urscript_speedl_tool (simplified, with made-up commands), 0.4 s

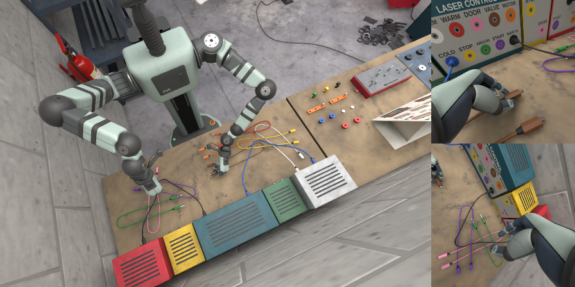R -298 776 132, -34 89 28, 44 42 -79, 11, tips 12 23 104, 13 57 105, 5 36 62, -8 34 55. L -85 1067 231, -54 80 -25, -37 4 93, 4, tips 13 -27 104, 13 -50 105, 6 -36 62, -8 -34 55. Base. Camera 1092, -7 93 35, 100 8 0

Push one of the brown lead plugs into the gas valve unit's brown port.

right: speedl(in_tool([-0.001, -0.001, 0.001, -0.01, -0.01, 0.01]), a=5)
right: rq_move(220)
right: set_thumb([0.000, 0.000, 0.000])
right: set_index([0.000, 0.000, 0.000])
right: set_middle([0.000, 0.000, 0.000])
right: set_ring([0.000, 0.000, 0.000])
left: speedl(in_tool([0.020, 0.001, -0.028, 0.00, 0.00, 0.00]), a=5)
left: rq_move(255)
left: set_thumb([0.001, 0.004, 0.003])
left: set_index([-0.002, -0.006, 0.004])
left: set_middle([0.000, 0.000, -0.010])
left: set_ring([0.000, 0.000, -0.006])
set_base([0.000, 0.000, 0.000])
